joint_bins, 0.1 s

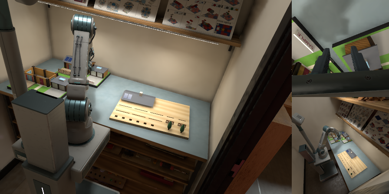R joints -21 28 5 108 19 33 -60, 513 269 131, 8 28 -96, -95 32 2, 41. Torso joints 546. Base. Camera -570 -437 854, 82 17 -55, 29 -94 15

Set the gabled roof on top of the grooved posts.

129 126 118 130 134 129 126 95 128 128 128 128
